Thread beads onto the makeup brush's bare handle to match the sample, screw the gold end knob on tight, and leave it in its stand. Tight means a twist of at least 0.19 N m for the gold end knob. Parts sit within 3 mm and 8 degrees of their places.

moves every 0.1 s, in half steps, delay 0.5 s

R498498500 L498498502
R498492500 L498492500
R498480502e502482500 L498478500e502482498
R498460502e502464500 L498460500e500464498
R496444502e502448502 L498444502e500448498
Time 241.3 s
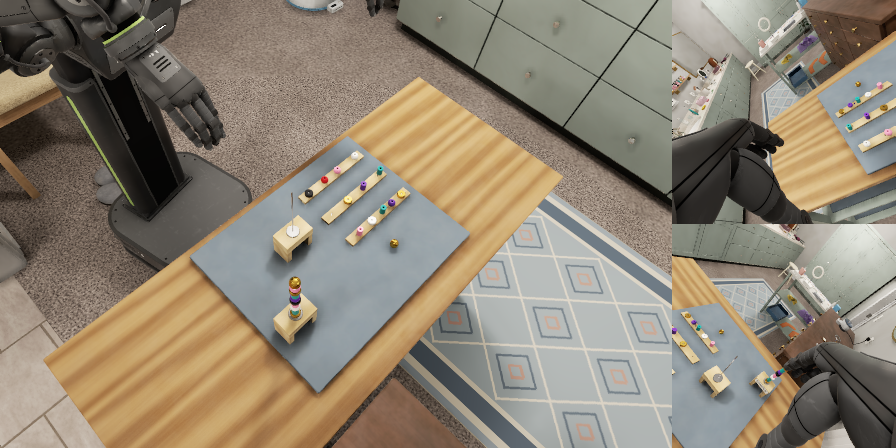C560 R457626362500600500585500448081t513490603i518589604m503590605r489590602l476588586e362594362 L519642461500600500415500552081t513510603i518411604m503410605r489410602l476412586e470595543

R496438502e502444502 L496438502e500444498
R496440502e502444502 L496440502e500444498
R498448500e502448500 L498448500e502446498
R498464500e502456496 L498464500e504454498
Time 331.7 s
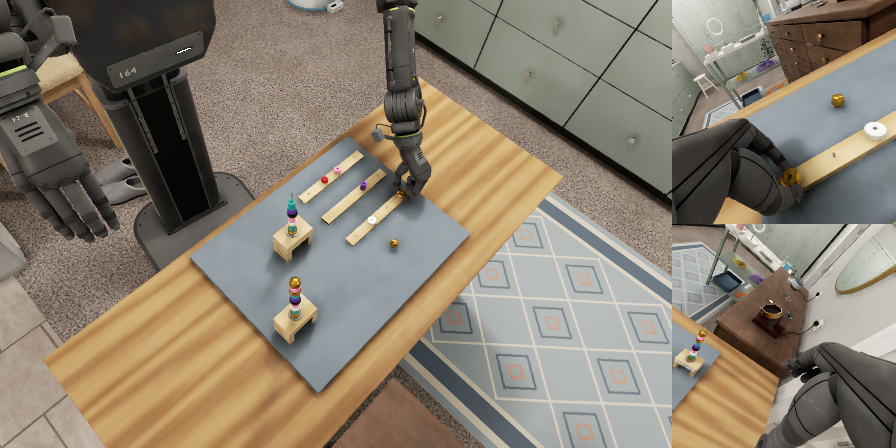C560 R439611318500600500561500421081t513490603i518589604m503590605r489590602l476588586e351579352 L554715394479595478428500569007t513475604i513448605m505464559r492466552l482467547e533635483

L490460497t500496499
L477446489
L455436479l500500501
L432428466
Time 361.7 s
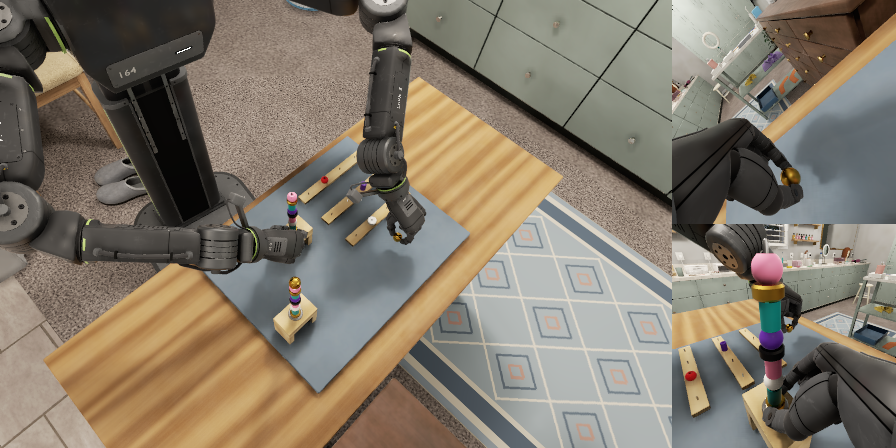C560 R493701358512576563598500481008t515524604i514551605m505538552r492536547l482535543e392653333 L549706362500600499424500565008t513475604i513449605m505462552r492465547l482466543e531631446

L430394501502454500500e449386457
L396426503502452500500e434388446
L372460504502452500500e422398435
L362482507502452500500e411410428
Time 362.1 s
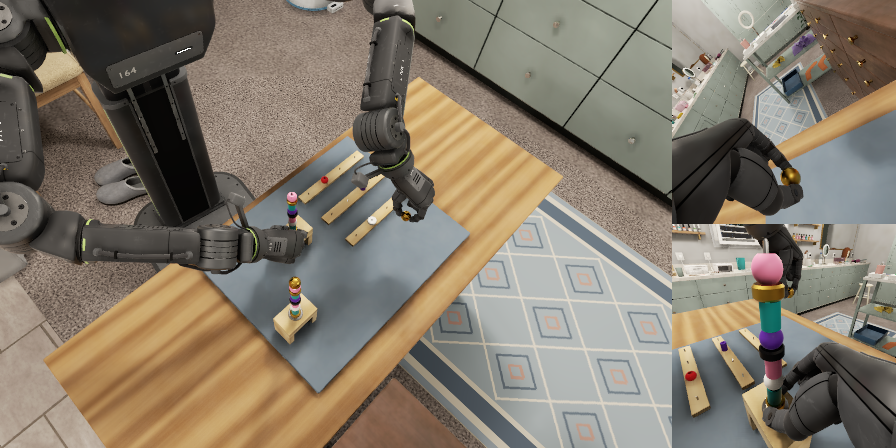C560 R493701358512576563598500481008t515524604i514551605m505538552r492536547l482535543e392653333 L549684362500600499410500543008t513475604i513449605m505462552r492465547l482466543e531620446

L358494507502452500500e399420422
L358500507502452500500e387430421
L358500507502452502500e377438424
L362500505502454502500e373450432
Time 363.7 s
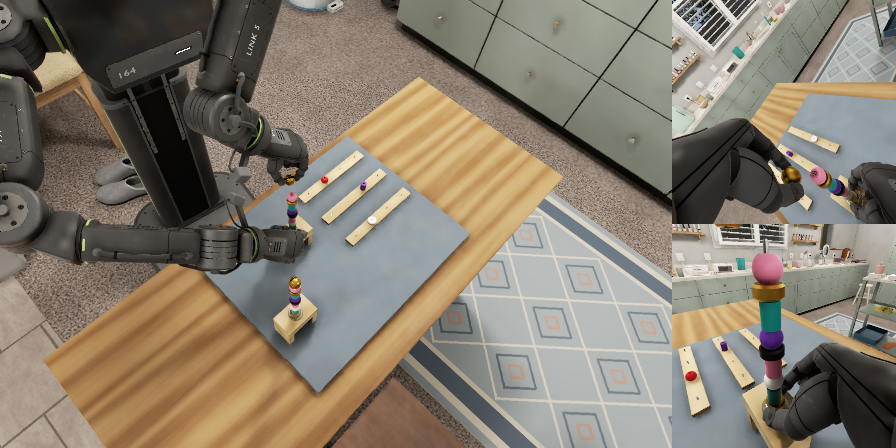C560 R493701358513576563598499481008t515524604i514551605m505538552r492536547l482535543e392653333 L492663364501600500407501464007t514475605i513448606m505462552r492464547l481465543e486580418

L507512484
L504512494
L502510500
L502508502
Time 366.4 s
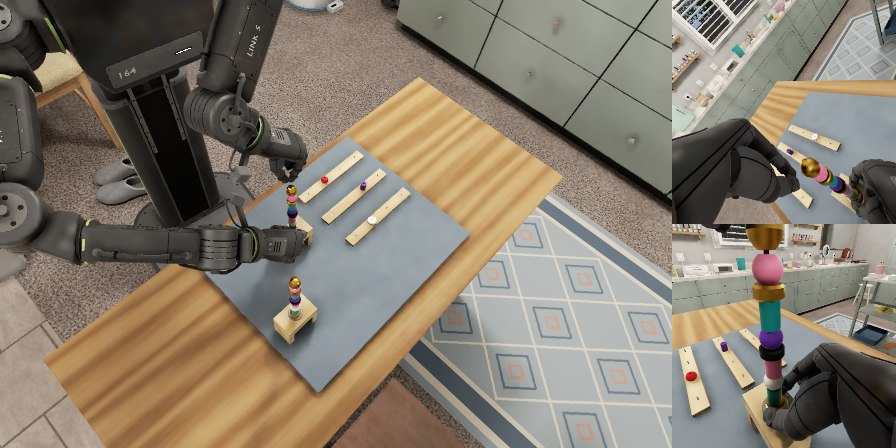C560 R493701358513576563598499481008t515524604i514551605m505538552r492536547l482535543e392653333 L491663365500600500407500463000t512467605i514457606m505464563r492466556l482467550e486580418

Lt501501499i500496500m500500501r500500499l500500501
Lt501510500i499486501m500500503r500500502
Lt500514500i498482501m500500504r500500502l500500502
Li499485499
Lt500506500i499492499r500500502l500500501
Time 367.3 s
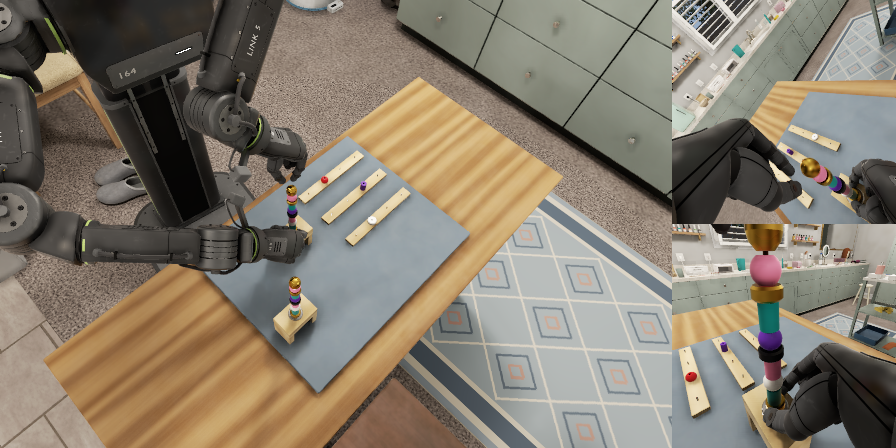C560 R493701358513576563598499481008t514524604i514551605m505538552r492536547l482535543e392653333 L491663365500600500407500463002t513472604i514452606m505464560r492466553l482467548e486580418

R500510502 L505504480t500498500i500501500e493512484
R500512502 L508508475t500493499i500505499m500500499r500500499l500500499e491516481
R500514504 L509508477t500499500i500501500m500500501r500500499l500501500e491516481
L507506486r499500500
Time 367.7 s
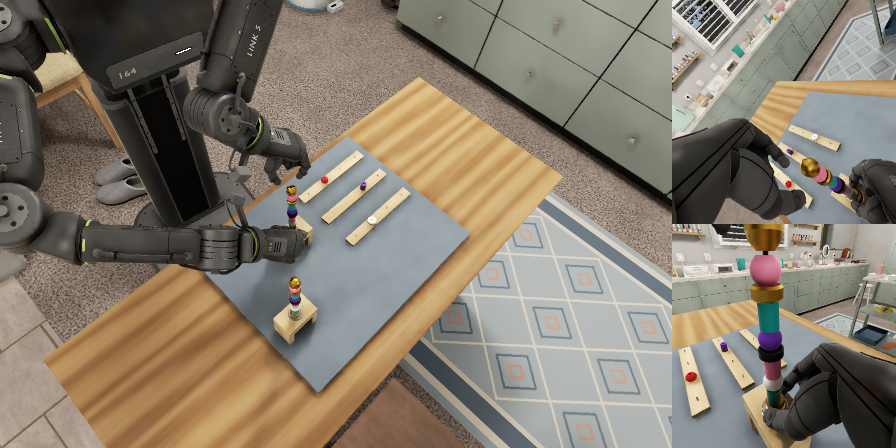C560 R493701358513576563598499481008t514524604i514551605m505538552r492536547l482535543e392653333 L491663365500600500407500463016t513481605i513441605m506464562r492466555l482467549e486580418

R500516504 Lr500500501l500500501
hold
hold
hold
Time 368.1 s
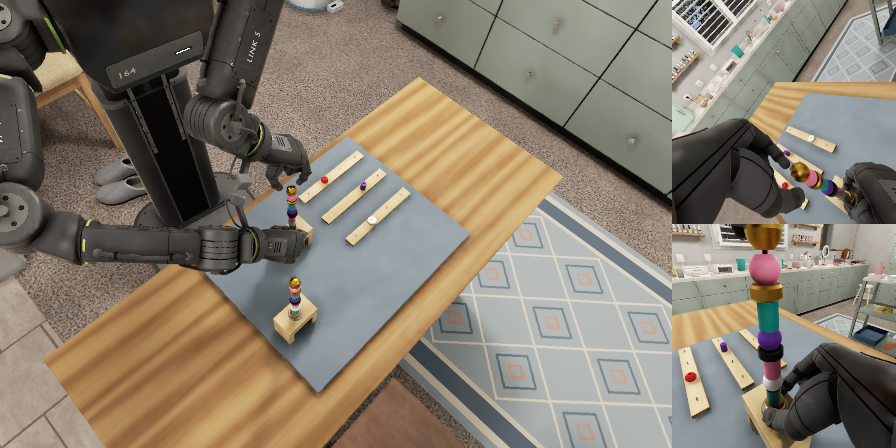C560 R493701358513576563598499481008t515524604i514550605m505538552r492536547l482535543e392653333 L492664361500600500407500463011t513477604i513443605m506464561r492466555l482467549e485581416

hold
hold
L504500502
hold
hold
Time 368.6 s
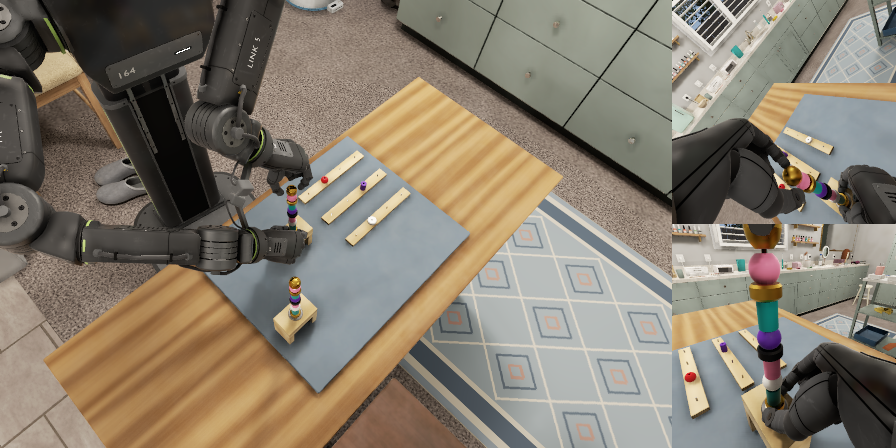C560 R493701358513576564598499481008t515523604i514550605m505538552r492536547l482535543e392654333 L492664360500600500407500463014t512479605i513442605m506464563r492466556l482467550e485582415

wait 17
L502502502
hold
hold
L502500502
hold
hold
hold
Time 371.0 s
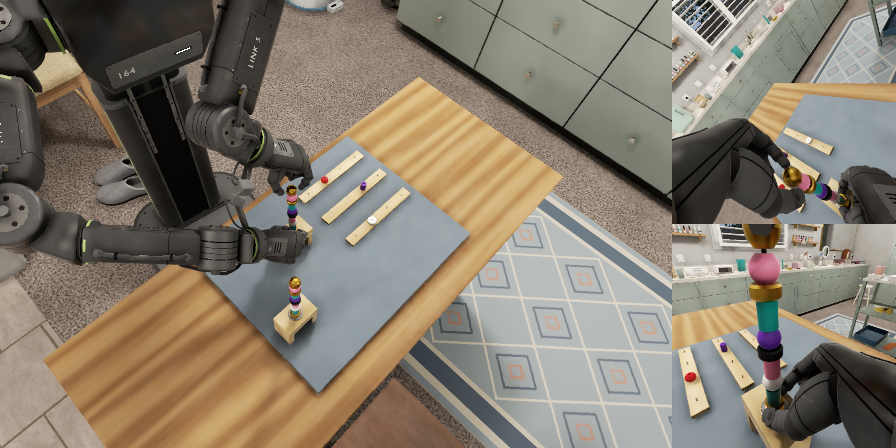C560 R493701358513576564598499481008t515523604i514550605m505538552r492536547l482535543e392654333 L493664360500600500407500463014t512480605i513442605m506464563r492466556l482467550e485582415

hold
hold
hold
hold
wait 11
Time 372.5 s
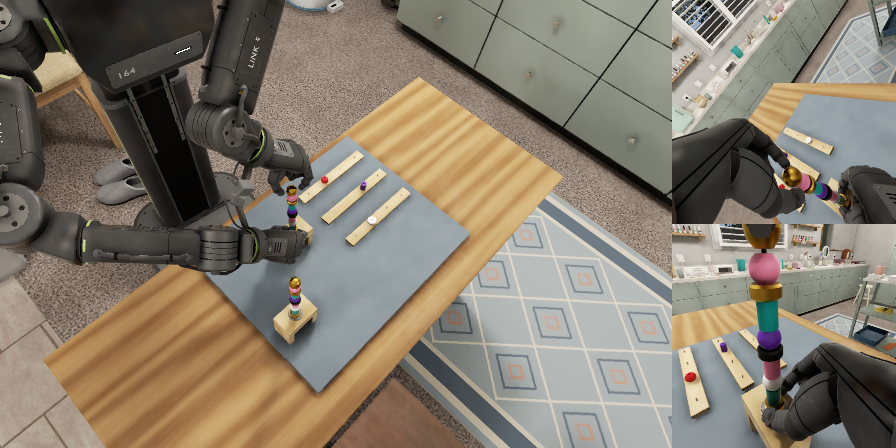C560 R493701358513576564598499481008t515523604i514550605m505538552r492536547l482535543e392654333 L493665360500600500407500463014t512480605i513442605m506464563r492466556l482467550e485582415

hold
hold
hold
hold
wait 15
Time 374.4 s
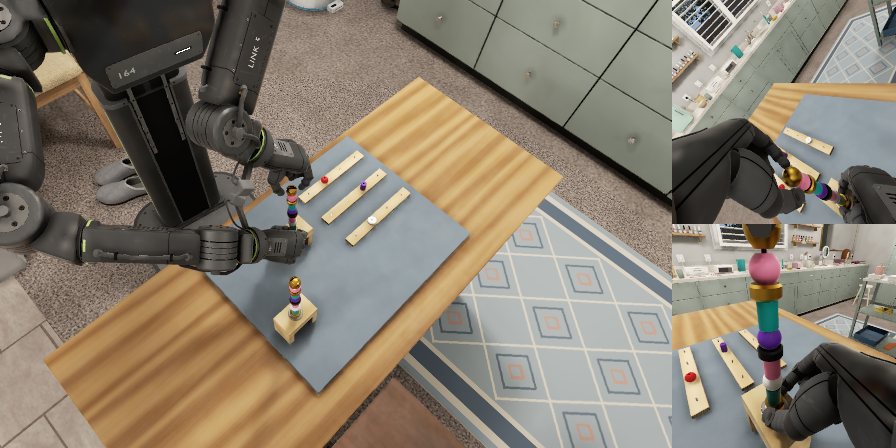C560 R493701358513576564598499481008t515523604i514550605m505538552r492536547l482535543e392654333 L493665360500600500407500463014t512480605i513442605m506464563r492466556l482467550e485582415

hold
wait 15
Rt498511498i500491497 L502500502500502500500t500495500i500504500
Rt498514496i501488495 L502502500t500494500
Rt499515496i502487495 L502502500500504500500i500505500
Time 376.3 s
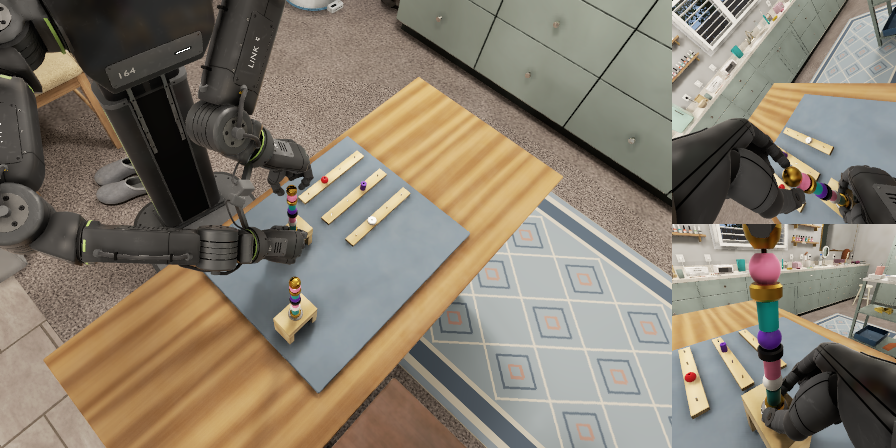C560 R493701358513576564598499481008t515523604i514550605m505538552r492536547l482535543e392654333 L493665360500600500407500463014t512480605i513442605m506464563r492466556l482467550e485582415

Ri502487495 L502502500500510500500i500505500e512504501
L502500502500546500500t500501500i500505500e535498522
L504500502500586500500t501496499i501503499r500500499
L502500504500618502500t501490497i501508497m500500498r500500498l500500498e572486563
L500500504500630502500t501484495i502512495m500500497r500500497l501500498e597504576
L500500502500634500500t501483495i502513496l501500498e612522583
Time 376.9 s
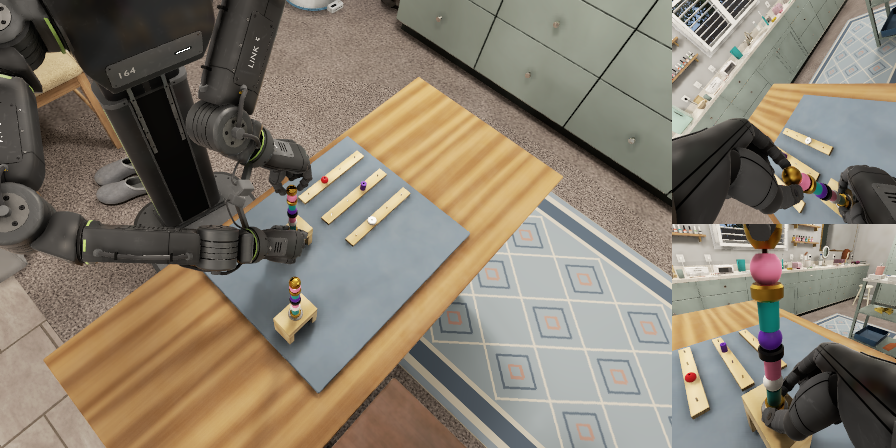C560 R493701358513576564598499481008t516523604i514550605m505538552r492536547l482535543e392654333 L493665360500600500407500464008t512475605i513445605m506464563r492466556l482467550e485582415

L502500502500634500500t500485495i502514495m500500497r500500498l501500498e620542590
L502498502498634500500m500500497r500500498
L502500502498634502500r500500498l500500498
L502500502498634502500m500500497r500500498l500500498e590568586
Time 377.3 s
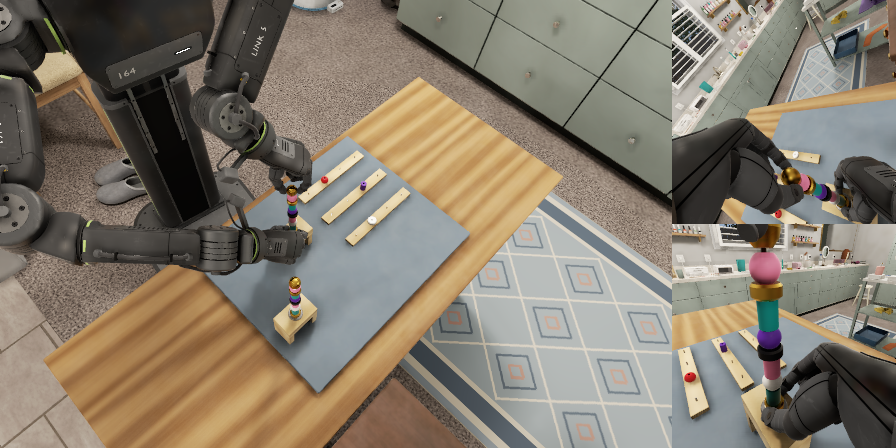C560 R493701358513576564598499481008t516523604i514550605m505538552r492536547l482535543e392654333 L493665360500600500400500503007t513475605i513447605m506464562r492466555l482467550e492581420

L502500502500634502500
L502500502498632500500m500500497r500500498l500500498e568590554
L504500500498630502500e558606532
L504500500498628502500
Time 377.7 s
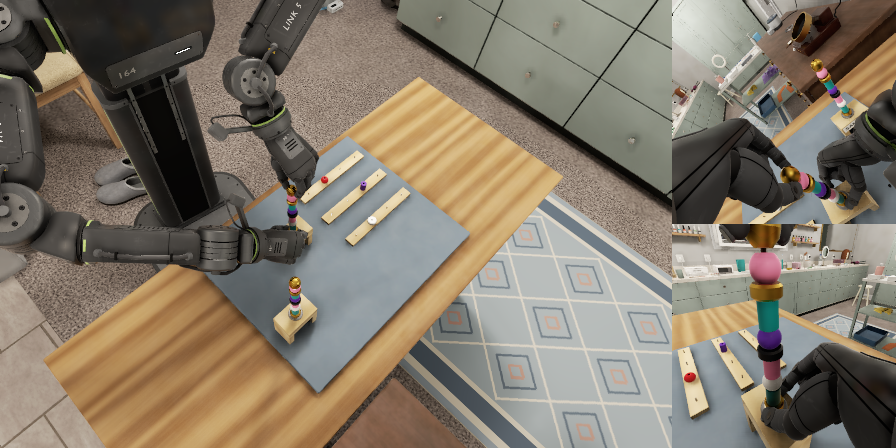C560 R493701358513576563598499481008t516523604i514549605m505538552r492536547l482535543e392654333 L493665360500600501431500572005t513473604i513447605m506464558r492466552l483467547e511585435

L504500500500630504500t500487496m500499499r500499498l500499499
L502500500500634504500
L500500500500630504500t500490497i502512496e489566429
L498498500498596504500t500496499i501505499r500500501
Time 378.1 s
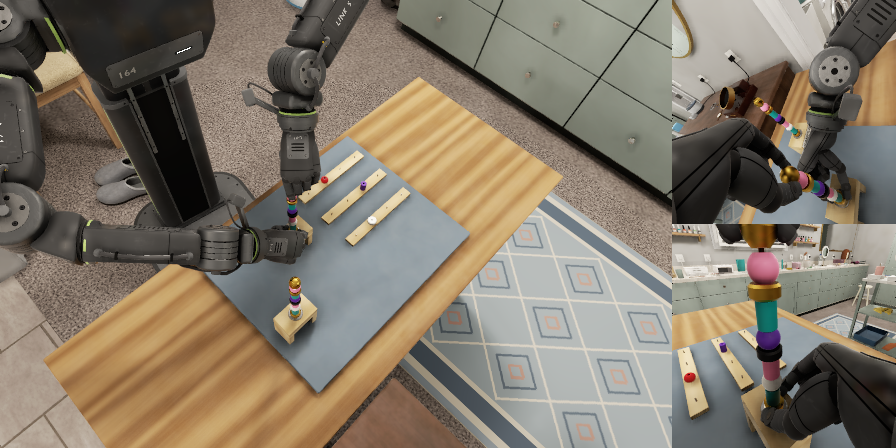C560 R493701358513576563598499481008t516523604i514549604m505538552r492536547l482535543e392654333 L493665360501600502492498600005t513473604i513447605m506464556r492466550l482467545e524596447

Lt500500499i500499500m500501501l500501501
Lt500501500i500499500r500501501
L500500502500496500500t500502500i500498500
L500500502500460500500t500502500i500498500e508482526
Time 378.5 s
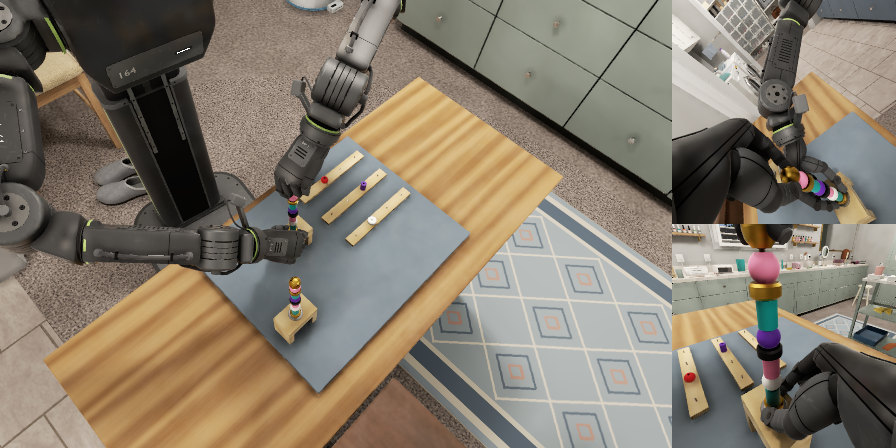C560 R493701358513576563598499481008t517523604i514549605m505538552r492536547l482535543e392654333 L494665360502600501562498578006t513473604i513447605m506463554r492466548l482466544e530614445

L502500502500416500500t500503500i500497500
L502500502500384500500t500503500i500498500r500500501e506432560
L500500502498370500500t500503500m500500504r500500502l500500501
L498498502498372500500m500500505r500499504l500500504
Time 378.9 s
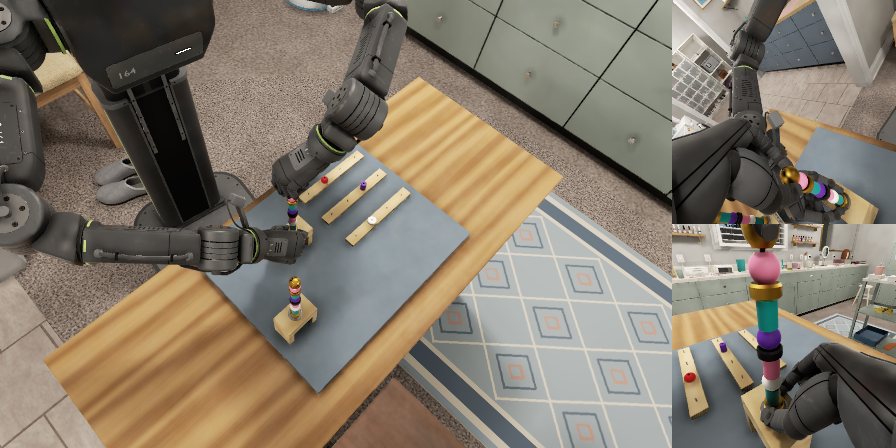C560 R493701358513576564598499481008t517523604i514549605m505538552r492536547l482535543e392654333 L493665360500600500593500537008t513474604i512445605m506463554r492466549l482467544e528619439

L496498502498374502500m499500505r500500504e462400504
L496498502498374502500m500500502e461426483
L498498500498372502500m500500502r499500503l501500502
L500498498498368500500m500500502
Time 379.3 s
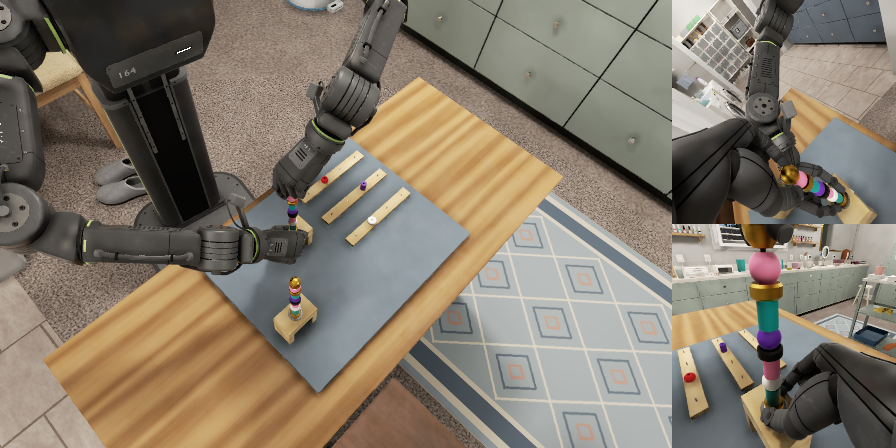C560 R493701358513576563598499481008t517523604i514549604m505538552r492536547l482535543e392654333 L494665360501600501572499569012t513477604i512442605m506464554r492467549l482467544e529614445

L500498498498366498500e443462422
L500498498498364498500l500500501e426458409
L498498498500364498500m500499501e401450402
L500500500500364498500e385452401
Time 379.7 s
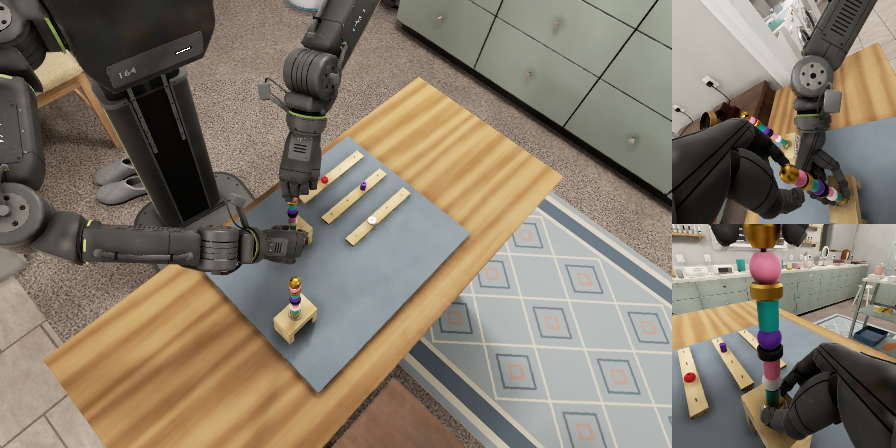C560 R493701358513576563598499481008t517523604i514549605m505538552r492536547l482535543e392654333 L493665360500600501507499600014t512479604i513441606m505464560r492466554l482467548e524597448

L500500500502364498500e380462406
L500498500502364498500e384480411
L498498500502366498500e385492419
L496498500502396500500e406498440
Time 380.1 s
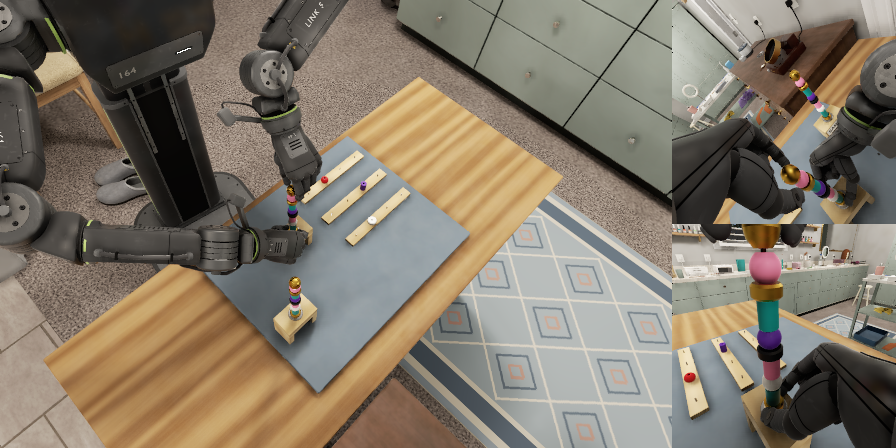C560 R493701358513576563598499481008t517523604i514549604m505538552r492536547l482535543e392654333 L493665360499600501444499583014t512479604i513441606m505464561r491466555l482467550e516590437

L494500500502438500500
hold
L500500504500494500500
hold
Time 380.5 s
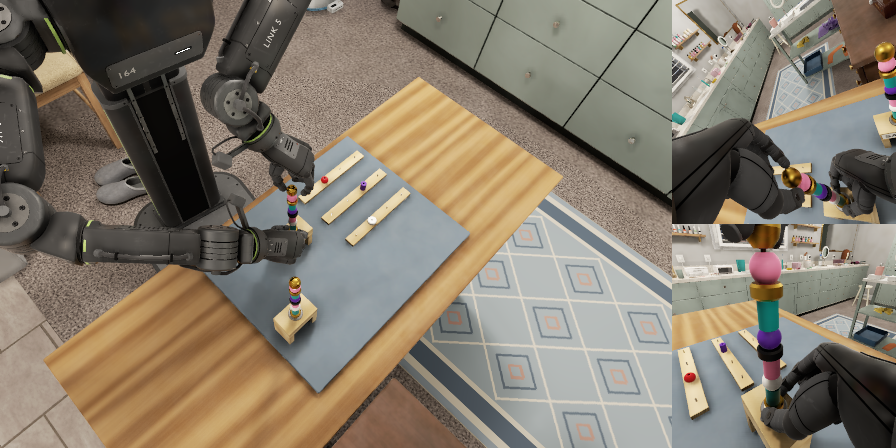C560 R493701358513576564598499481008t517523604i514549605m505538552r492536547l482535543e392654333 L493665360500600499400500509014t512479604i513441606m506463562r491466556l482467550e497583422

hold
hold
hold
Li500502500
